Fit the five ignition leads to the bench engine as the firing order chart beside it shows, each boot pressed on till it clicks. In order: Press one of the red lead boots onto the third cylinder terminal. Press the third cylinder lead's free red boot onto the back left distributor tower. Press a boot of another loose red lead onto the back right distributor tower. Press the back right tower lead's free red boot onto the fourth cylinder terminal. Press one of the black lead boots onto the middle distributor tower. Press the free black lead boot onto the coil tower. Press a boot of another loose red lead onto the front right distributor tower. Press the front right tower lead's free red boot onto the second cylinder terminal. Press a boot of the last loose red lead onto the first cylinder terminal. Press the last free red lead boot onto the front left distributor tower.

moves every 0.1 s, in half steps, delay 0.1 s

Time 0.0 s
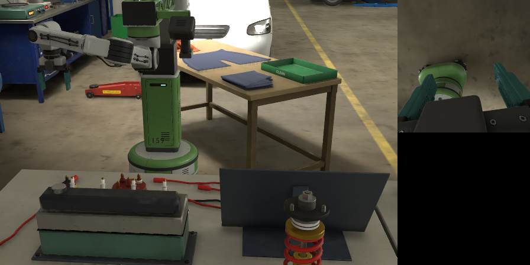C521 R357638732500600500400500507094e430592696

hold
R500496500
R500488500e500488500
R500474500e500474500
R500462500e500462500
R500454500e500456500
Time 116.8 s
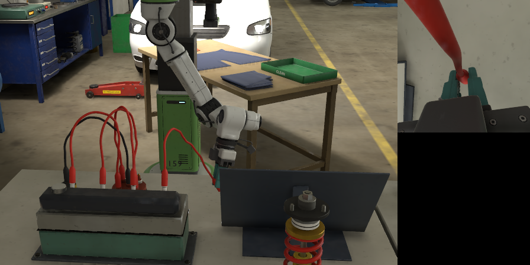C521 R516688613479595478469515594017e515655705

R406456481489470522500
R405456482489470522500
R405454482489470522500
R406454480491470521500
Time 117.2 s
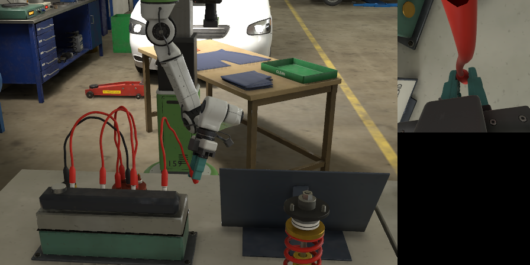C521 R496679610471589466446515583017e501661704

R406456480491470521500
R405456482489470522500
R405456482489470522500
R406454480489470522500e345504484
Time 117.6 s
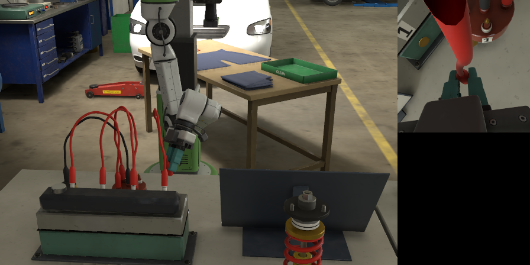C521 R476669606467582453428510568017e482666702

R412458479490470519500e337492486
R423472481491472516500
R439492483493478516500
R462506487496486510500
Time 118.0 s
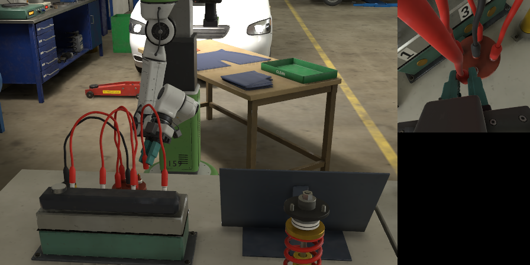C521 R459662602467573441414503551017e451665700

R482512492498492505500
R495510498
hold
hold
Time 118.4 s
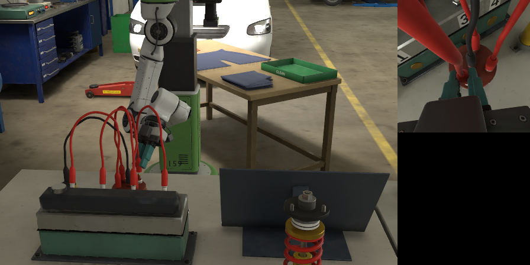C521 R456664601468571438411501547017e442663703

hold
R500504500
R500510500
R500516500
R500522500
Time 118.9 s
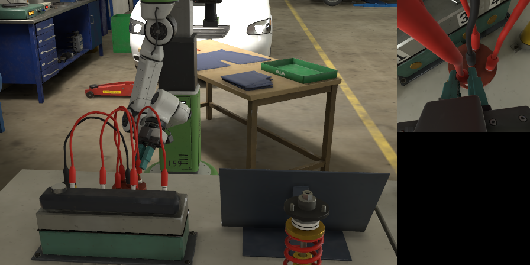C521 R456666601468571438412501547017e441663703

R498528501
R500530500e478494509
R503528501e481496506
R503526501e491498504
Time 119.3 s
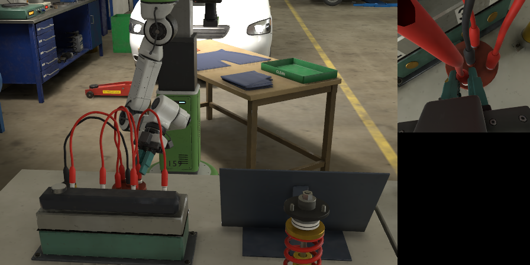C521 R455670601467570436412501547017e438662705

Re500502504
R503520501
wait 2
R503512501
R501506502
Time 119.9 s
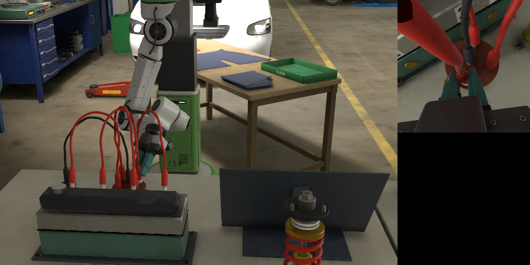C521 R455671601467569436412501547017e437662706

R500502500
R500500500504500499510
R500500500502500499508
hold
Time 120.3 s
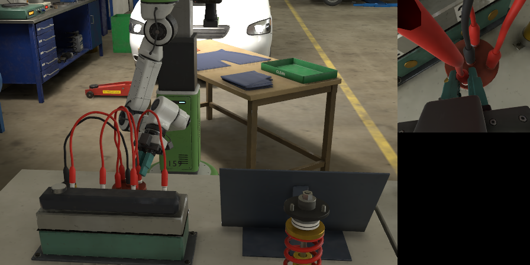C521 R455671601468571437412501547017e438662705

hold
hold
hold
hold
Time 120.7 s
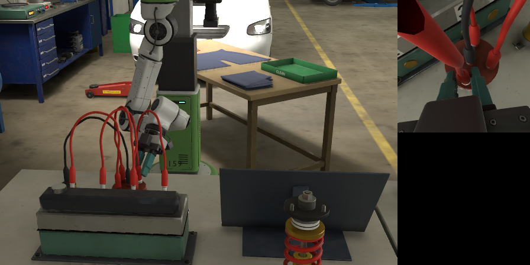C521 R455671601468571438412501547025e438662705

hold
R503490507
R508480514
R514466525
R519456536500500500540
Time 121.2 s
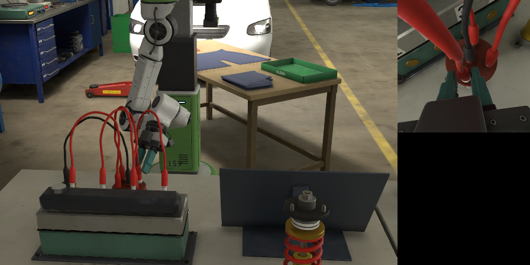C521 R456668602468571438412501547025e438662705

R521452552500500500540e491498504
R522456566500500500540e480494508
R522468577500500500540e470490516
R520480578500500500540e468488522
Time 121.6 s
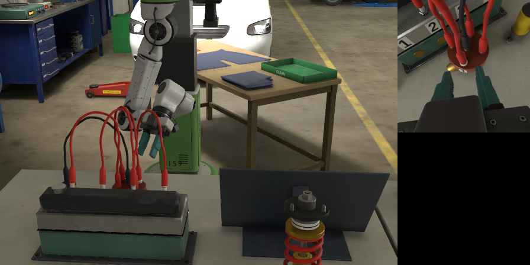C521 R461659614468571437411501546042e437662706

R516490562500500500540e474488521
R511494543501500502539e492496518
R504498522e503500512
R501500508502500499500
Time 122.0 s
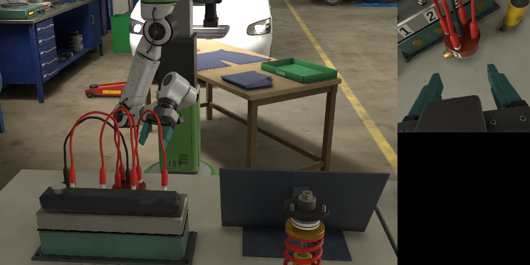C521 R464657626468571437411501546078e432660711

hold
hold
hold
hold
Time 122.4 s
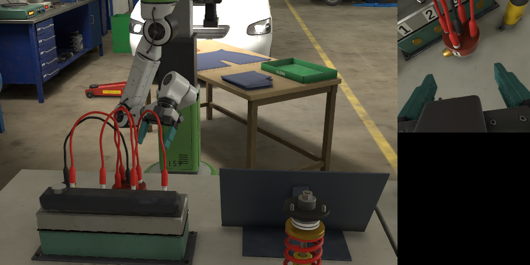C521 R464657626468571438411501546094e432660712

hold
hold
hold
hold
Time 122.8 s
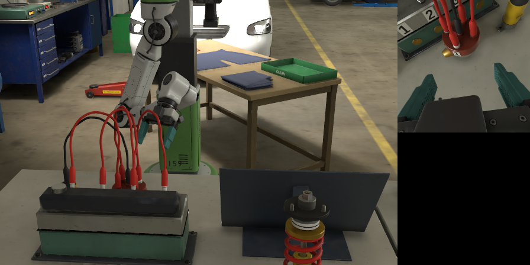C521 R464657626468571438411501546094e432660712

hold
hold
hold
hold
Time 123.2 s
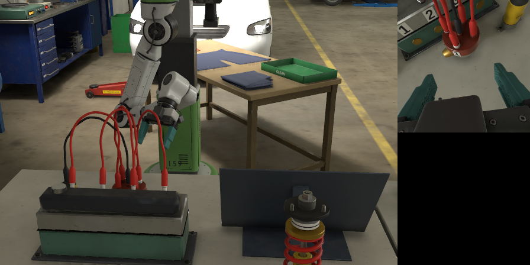C521 R464657626468571438411501546094e432660712

done
